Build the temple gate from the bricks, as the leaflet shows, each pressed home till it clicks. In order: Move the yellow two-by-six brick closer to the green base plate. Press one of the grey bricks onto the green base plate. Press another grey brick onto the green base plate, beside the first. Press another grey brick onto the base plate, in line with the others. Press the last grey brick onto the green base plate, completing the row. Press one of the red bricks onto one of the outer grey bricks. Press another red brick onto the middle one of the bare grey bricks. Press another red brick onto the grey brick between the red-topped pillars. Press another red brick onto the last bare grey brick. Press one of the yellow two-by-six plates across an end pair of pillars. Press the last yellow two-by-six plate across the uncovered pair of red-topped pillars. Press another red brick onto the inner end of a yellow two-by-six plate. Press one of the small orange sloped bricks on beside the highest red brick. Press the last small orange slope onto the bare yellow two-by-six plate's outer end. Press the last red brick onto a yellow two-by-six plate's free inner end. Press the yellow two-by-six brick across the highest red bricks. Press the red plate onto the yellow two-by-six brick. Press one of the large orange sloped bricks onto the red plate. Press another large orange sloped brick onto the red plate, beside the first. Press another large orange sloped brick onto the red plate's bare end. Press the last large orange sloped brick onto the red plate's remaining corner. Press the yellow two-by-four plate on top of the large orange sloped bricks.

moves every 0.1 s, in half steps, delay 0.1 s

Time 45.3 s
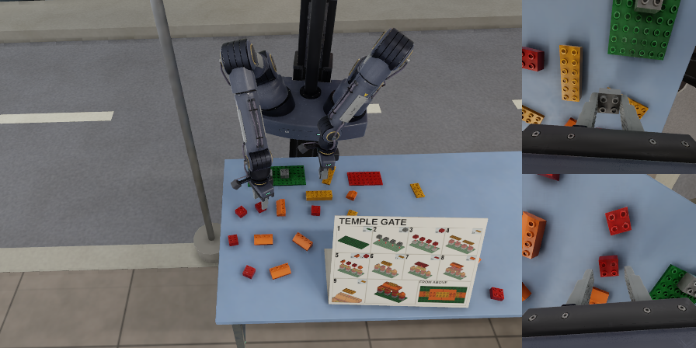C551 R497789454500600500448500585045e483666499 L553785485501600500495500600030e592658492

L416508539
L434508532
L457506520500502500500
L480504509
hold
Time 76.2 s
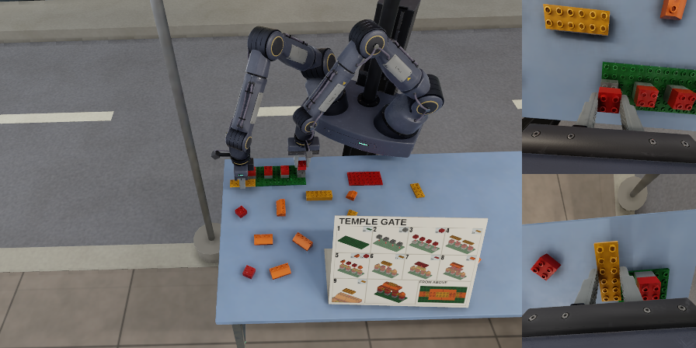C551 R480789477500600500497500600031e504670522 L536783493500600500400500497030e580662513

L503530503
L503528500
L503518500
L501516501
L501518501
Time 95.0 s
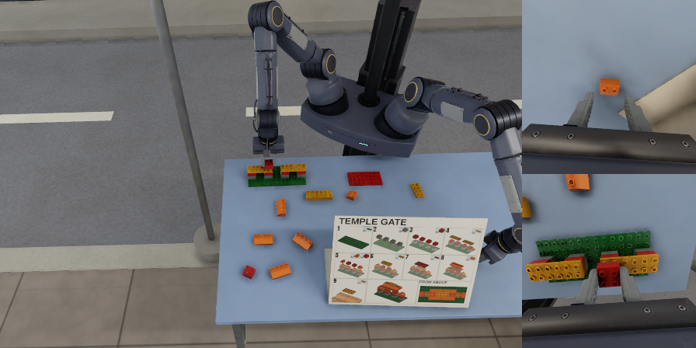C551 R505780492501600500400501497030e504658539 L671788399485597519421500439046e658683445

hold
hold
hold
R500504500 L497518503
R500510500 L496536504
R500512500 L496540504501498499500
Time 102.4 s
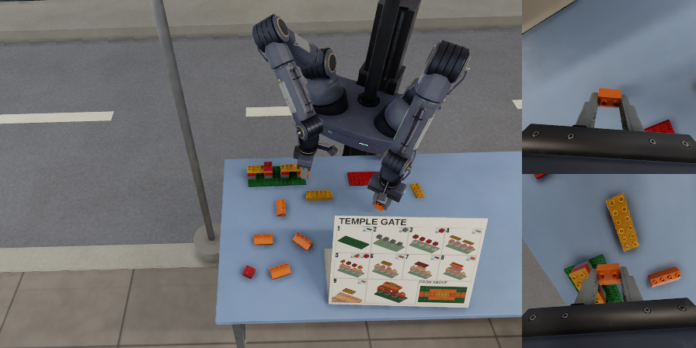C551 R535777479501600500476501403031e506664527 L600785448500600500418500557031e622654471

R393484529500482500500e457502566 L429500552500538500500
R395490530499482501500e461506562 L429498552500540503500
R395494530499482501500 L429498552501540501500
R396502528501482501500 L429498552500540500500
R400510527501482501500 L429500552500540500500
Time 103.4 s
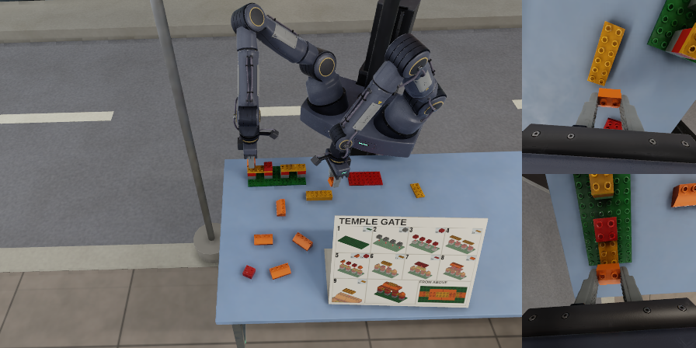C551 R488777492500600500503500400031e490667551 L562785475500600500476501597031e599657482

L450498538500528503500
L471498522499516501500
R503498500 L489498509500506500500
hold
hold
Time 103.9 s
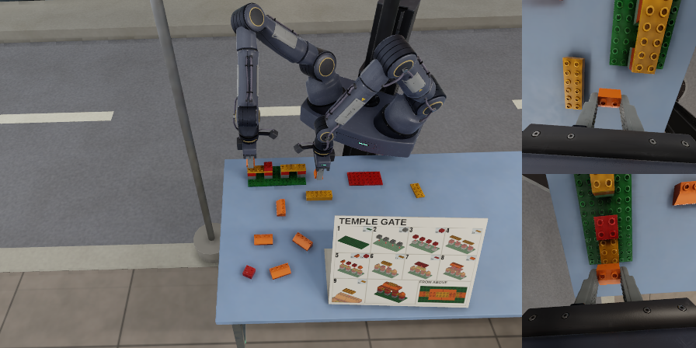C551 R488777492500600500503500400031e490667551 L551785483500600500497500600031e594660485

hold
hold
R503498500 L506500500
R504496498
hold
hold
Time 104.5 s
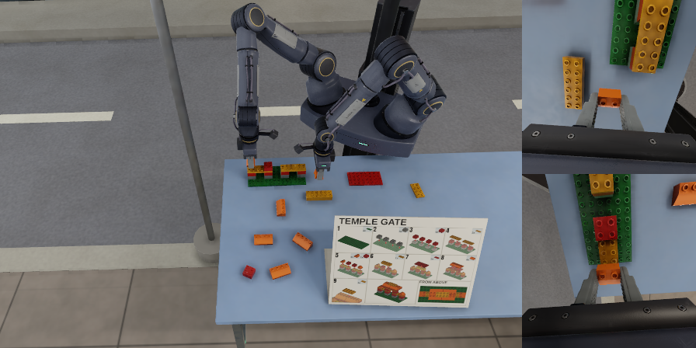C551 R488777492500600500503500400031e490667551 L552785483500600500497500600031e594660485

hold
R504518501
R504534501
R504532501
R503520500
R503514500
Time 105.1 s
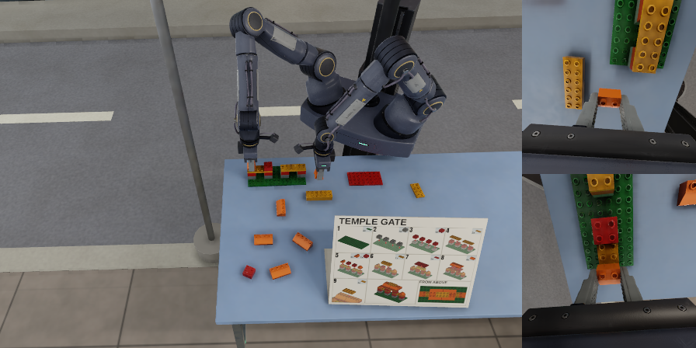C551 R488782492500600500503500400031e489670549 L552785483500600500497500600031e594660485

R501516501
R501518501
R501518501
R501508501
R501500501
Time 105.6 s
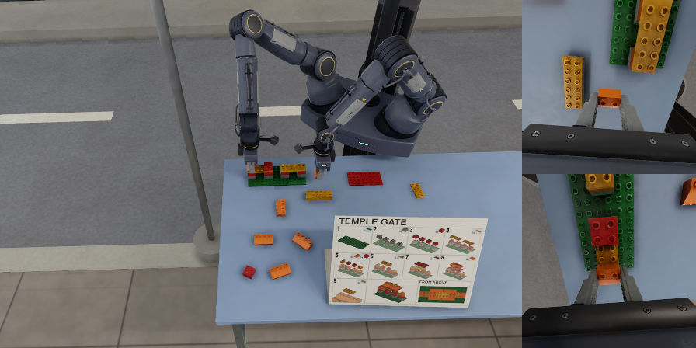C551 R489784492500600500503500400031e488671547 L552785483500600500497500600031e594660485

R501498501
hold
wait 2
R501498501500500500515
hold
hold
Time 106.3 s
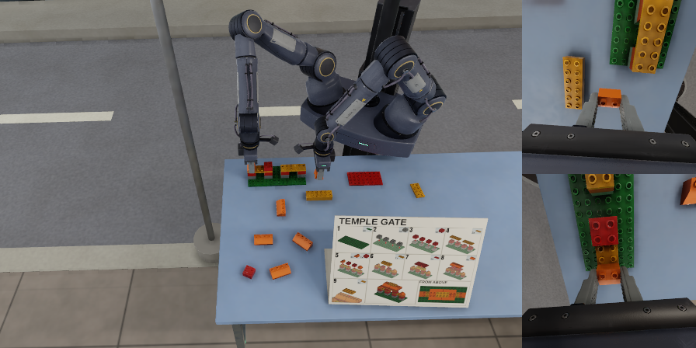C551 R489784492500600500503500400031e488671548 L552785483500600500497500600031e594660485

hold
hold
hold
R503494500 L503496500500502500500
R503474500 L503486506500510500500
R503454500500502500500 L502476510499518501500
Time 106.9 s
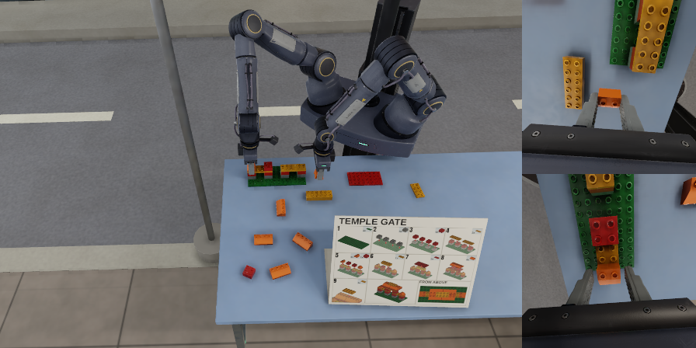C551 R488784492500600500503500400046e488671548 L552785483500600500497500600031e594660485

R504450490500516500500 L500470511499524501500
R502456477500530500500 L500472511500524500500
R502470466500536500500 L502482507
R499478460500538500500
R500484456500538500500 L501498501500502500500
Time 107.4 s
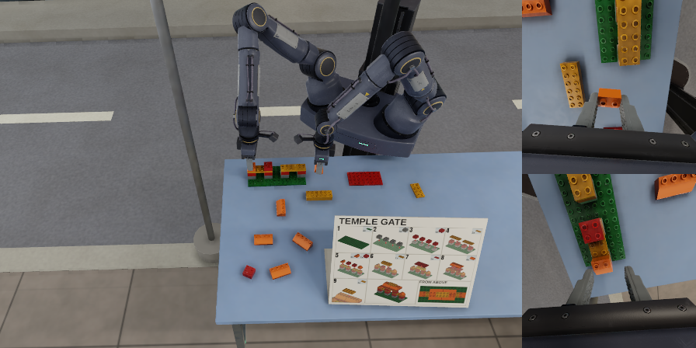C551 R488774488500600500486500401046e492666549 L551779485500600500514500599031e598657485

R500488453500538500500
R502492455500538500500
R500492456501536501500
R502492455500536500500
R500494459499534501500
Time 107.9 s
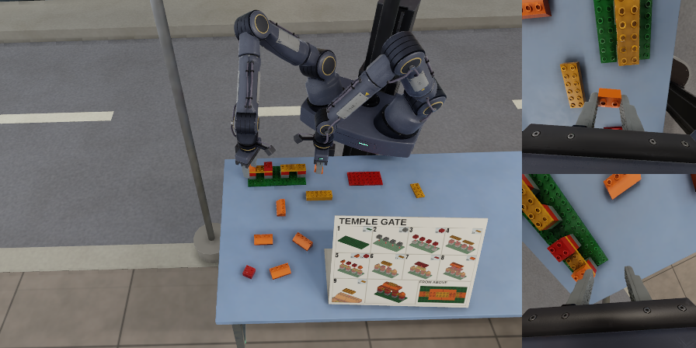C551 R488771476501600501454501411046e493668540 L551778485500600500515500599031e598657485

R502496474499522501500
hold
hold
hold
hold
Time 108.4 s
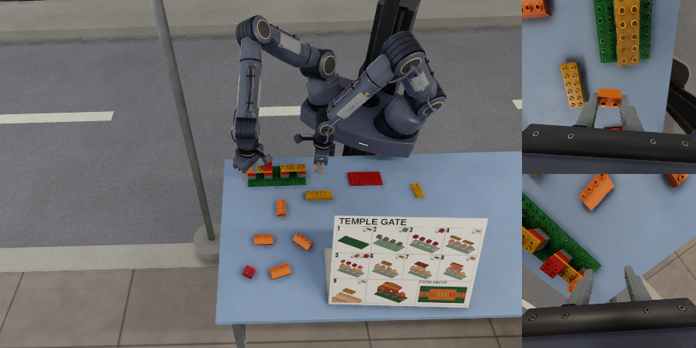C551 R488771470500600500440500420046e495669536 L551779485500600500515500599031e598657485

hold
B499496505
B499489515
B498481527
B497474537
B496466548
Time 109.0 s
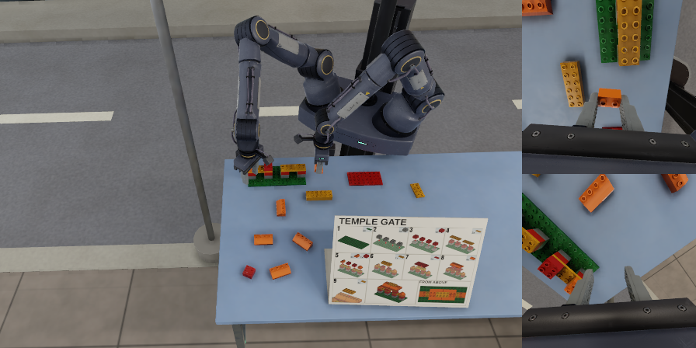C551 R488770468500600500443500418046e492669534 L551778485500600500511500599031e598657487

B497460556
B497453566
B496450571
B496445577
B496443579
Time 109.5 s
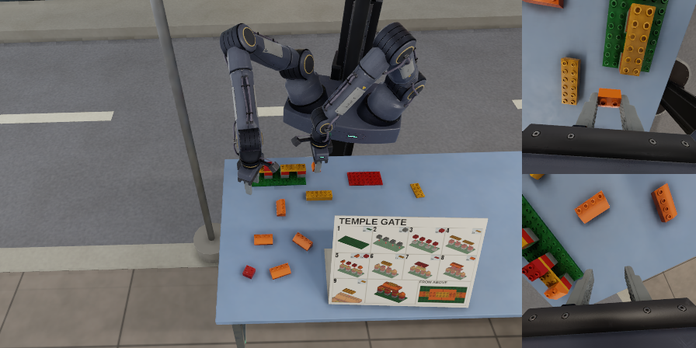C551 R491771456500600500462500408046e481669522 L549779486500600500490500599031e594657498

B496440584
B496442583
B496441583
B496442581
B496445577
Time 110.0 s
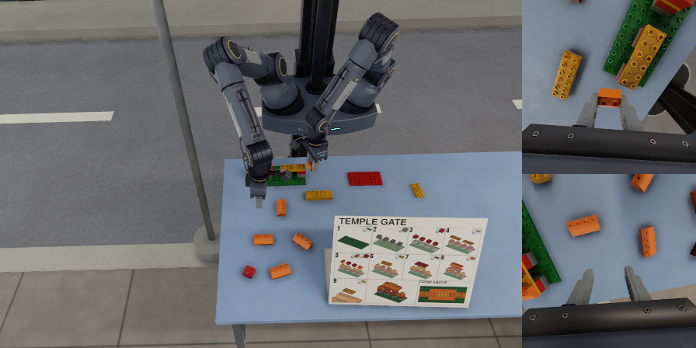C551 R498771442500600500490500400046e470669502 L545779488500600500461500592031e585657512

B497450570
B497455563
B497462555
B497469545
B497475536
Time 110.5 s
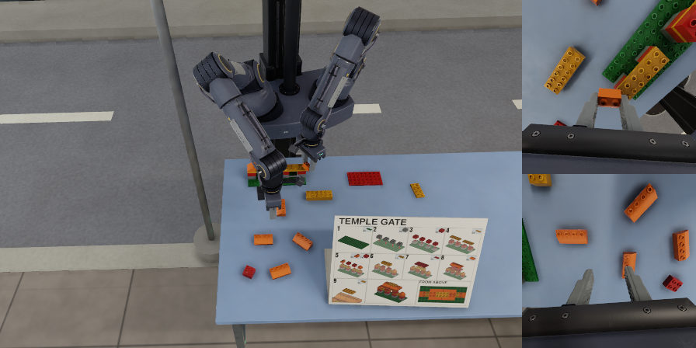C551 R507771432500600500514500401046e466669483 L541779488500600500440500580031e575657521

B498483524
B499491512
hold
hold
hold
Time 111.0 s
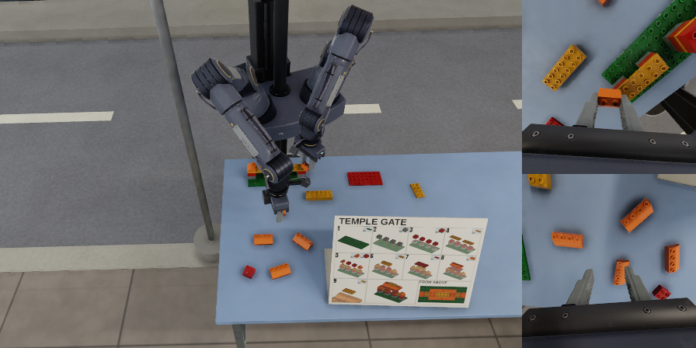C551 R511771430500600500522500402046e465669477 L541779488500600500434500575031e571657523

hold
R499500499500502500500 L500498503500502500500
R490506485500508500500 L497498506500516494500
R479516467500518500500 L495496511501530490500
R466524449500526500500 L490496513501536487500
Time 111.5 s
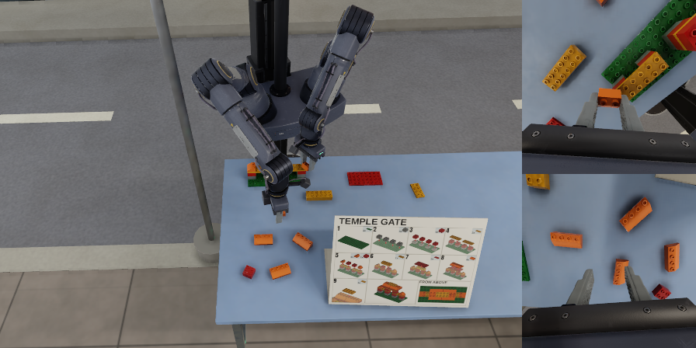C551 R510771428500600500520500402046e465670477 L541778488501600500437501578031e570657524

R460528435500534500500 L492494512502538486500
R457530429500536500500 L492494512505538486500
R458532430499536501500 L492494512505538486500
R457532432499536501500 L492496512505538486500
R458530430497536500500 L493496513507538487500
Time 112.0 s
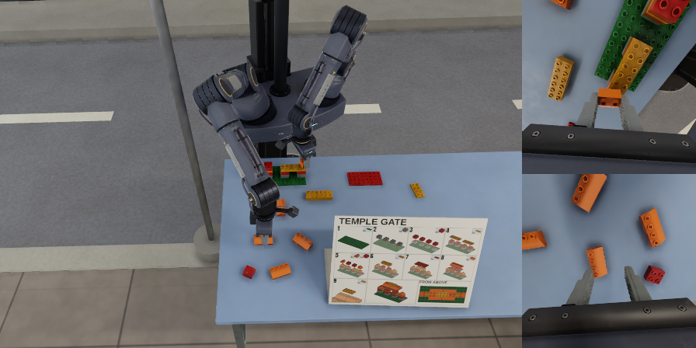C551 R500779412500600501492501400046e466680470 L538777491513599500467504594031e565657524

R456530431497536500500 L492494514507538487500
R460530435497534500500 L492494512508534488500
R464526442500528500500 L495496509505522491500
R472520454500522500500
R485510478499512501500
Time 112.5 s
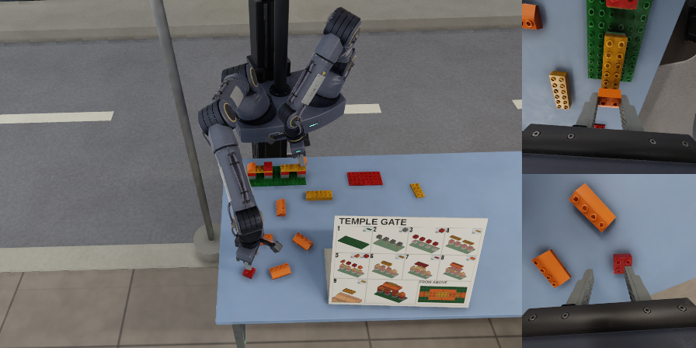C551 R489787394500600501462501408046e468696463 L536776493524597501497500600031e561658523

R496500493
R501496501
hold
R500502503 L501502501
R503516500 L500516503
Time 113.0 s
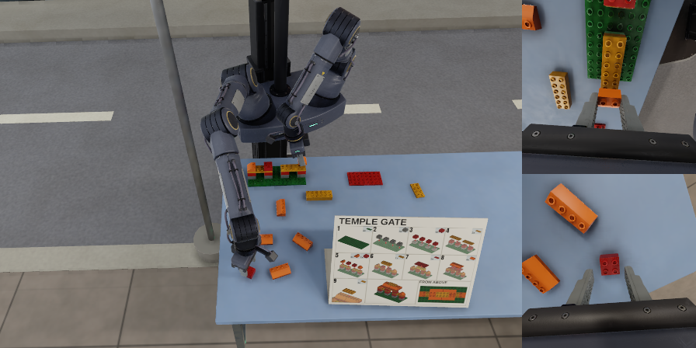C551 R487789391500600500457500410046e469700462 L536776493524597501497500600031e561658523

R504532498 L502532504
R504536501 L500530503
R501528501 L500520503
R500514503 L500514503
L502518504
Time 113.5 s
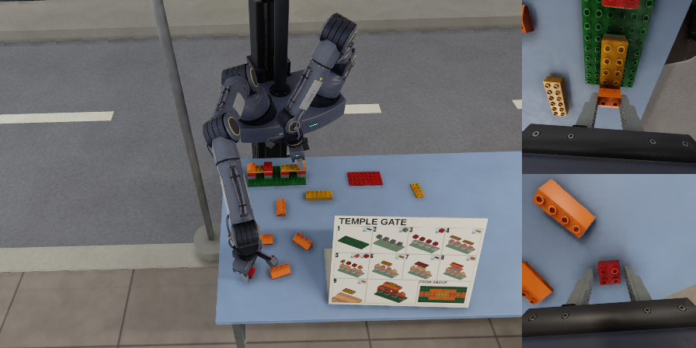C551 R488795391500600500457500410046e470705460 L536782493524597501497500600031e558661520

L501516501
L501516501
L501508501
L503500503
L503498503
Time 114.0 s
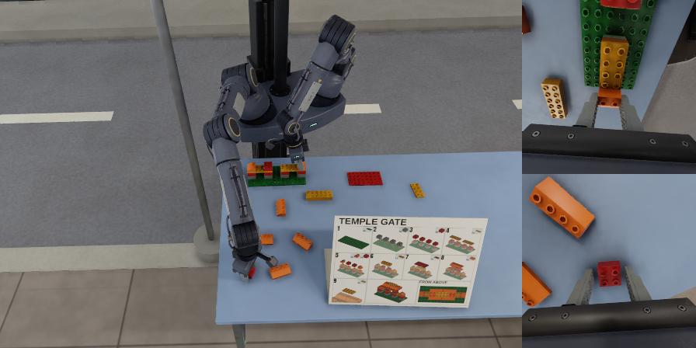C551 R487796391500600500457500410046e470705460 L536784493525597501497500600031e557662519

hold
L500498503
hold
hold
hold
R501498501500500500460 L501498501499500501540
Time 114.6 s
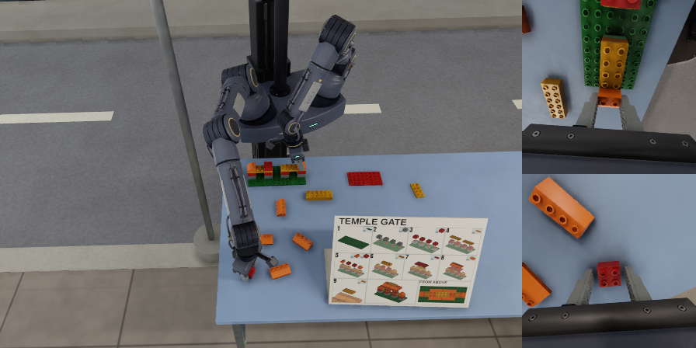C551 R487796391500600500457500410046e470705460 L536784493524597501497500600031e558662520

R501498501500500500460 L501498501499500501540
R503498503500500500460 L501498501500500500540
R502498504500500500460 L500498503500500500540
R500498503500500500469 L500498503500500500540
hold
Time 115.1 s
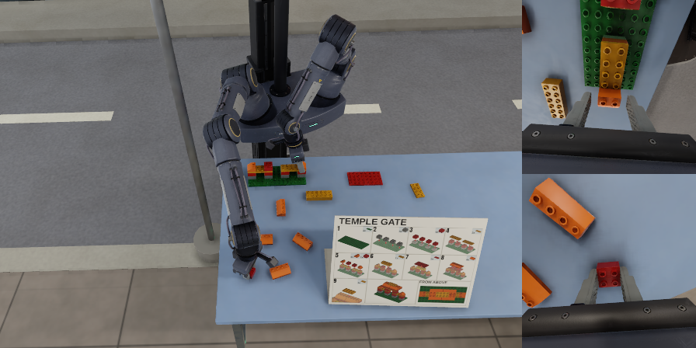C551 R488796391500600500457500410030e470705460 L536783493524597501497500600059e558662520

hold
hold
R503484506 L503486503
R505462510500498500500 L503460503
R511448529499494499500 L524452501499502504500
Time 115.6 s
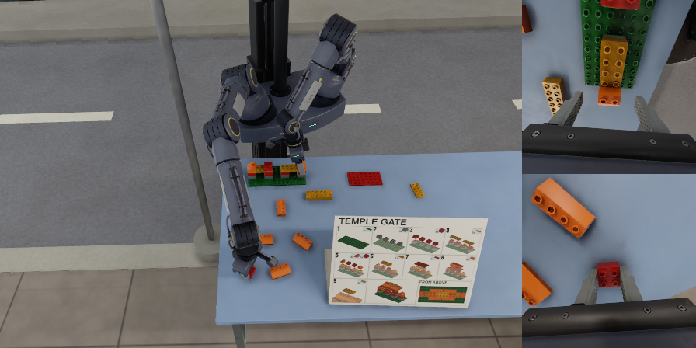C551 R488795391500600500457500410030e470705460 L536781493524597501497500600078e558661520

R519452562500490500500 L564466497500502508500
R528462590500488500500 L596490494500500511500
R533474602500488500500 L607510494499500513500
R533482605500486500500e483432536 L609524493499502513500
R533486608500486500500 L609528493499502513500
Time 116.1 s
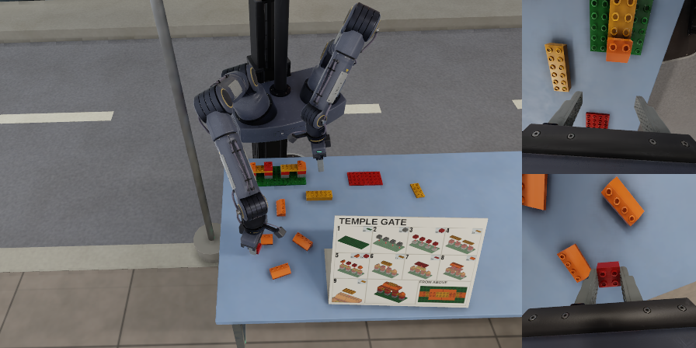C551 R494785410500600499466499406030e465685468 L556778492516599500498500600078e575656525

R533488605503486500500 L607526494500502511500
R534488607503486500500 L610526494500502511500
R534488607501486499500 L609526493499500510500
R533486608500486500500 L609526493498500511500
R533486605500488500500 L593522494499502510500
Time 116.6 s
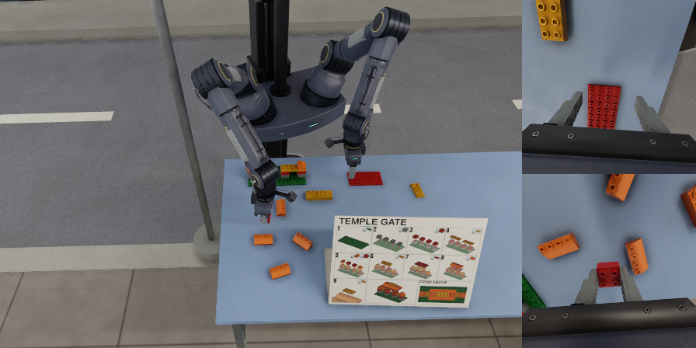C551 R502782437500600500478500402030e464670477 L584785489505600500499500600078e598660526

R533488605501486501500 L576520495500502508500
R533488605501486501500 L549512497500500506500
R533488605501486499500 L523504499
R533488605501486499500
R531488607500486500500
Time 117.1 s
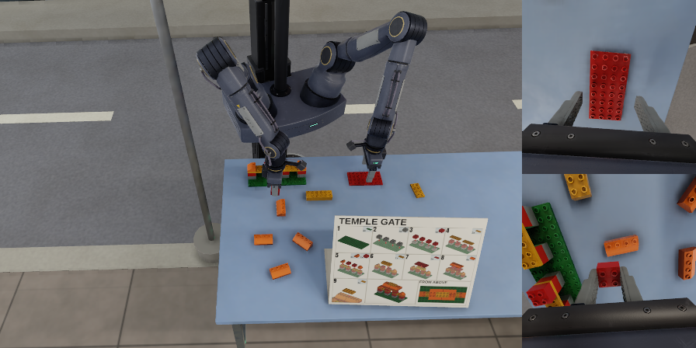C551 R511779464500600500490500400030e469659486 L598788488499600500500500600078e613665529

R531488604500486500500
R533488602500488500500
R528490593503490500500
R522492573503490500500
R513494548
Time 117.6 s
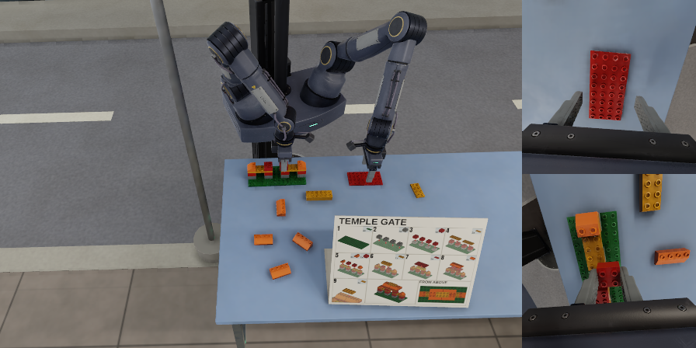C551 R519777489500600500501500400030e477652494 L598788488500600500500500600078e613665529

R506498525500496500500
hold
hold
hold
hold
R500498500
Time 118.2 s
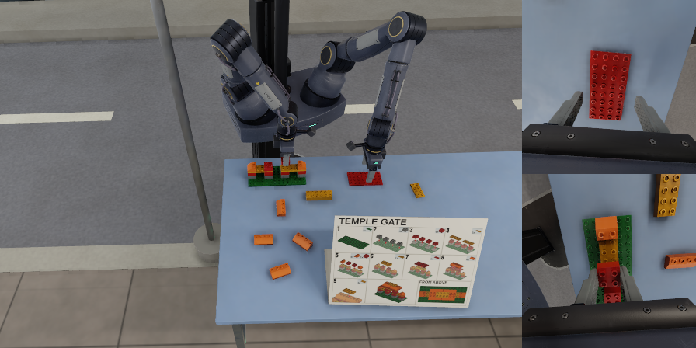C551 R520776493500600500504500400030e479651495 L598788488500600500500500600078e613665529

L496498502
hold
R499500501
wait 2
R497518500
R497534500
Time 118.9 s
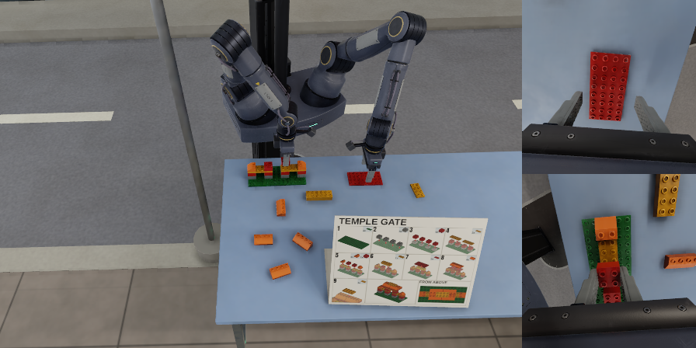C551 R520776493500600500504500400030e479651495 L597788488500600500500500600078e612665529

R499534501
R499520501
R499514501e512510487
R499516501e514512485
R499518501e515512487
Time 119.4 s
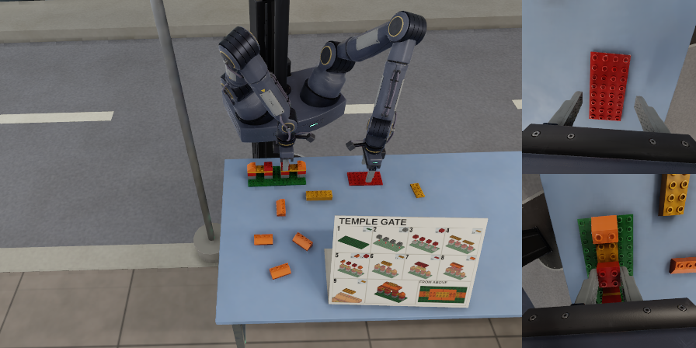C551 R520783493500600500504500400030e485654491 L597788488500600500500500600078e612664529

R499516501
R499508501 L500500500
R499502501
R499500501
hold
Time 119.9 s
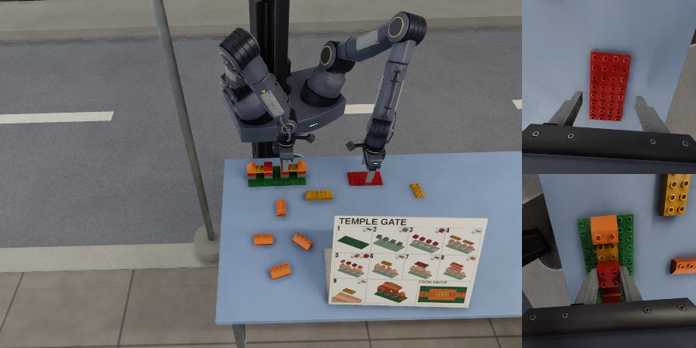C551 R520783493500600500504500400030e485655491 L597789488500600500500500600078e612665529

hold
hold
R500500503500500500515
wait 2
R499500501
hold
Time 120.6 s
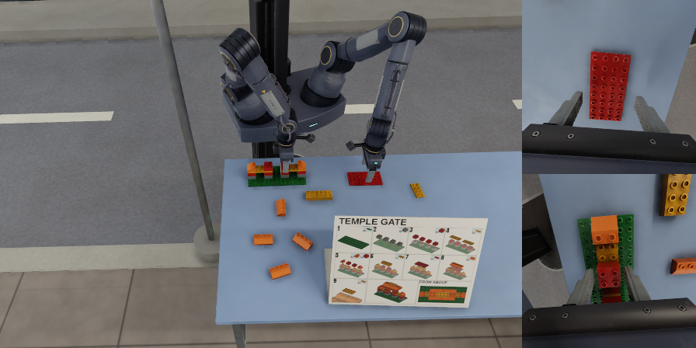C551 R520784493500600500504500400045e485655491 L597788488500600500500500600078e612665529

hold
R499494501
R500476500 L499498499
R504456498 L497498497
R522446482
R544450465 L500500500
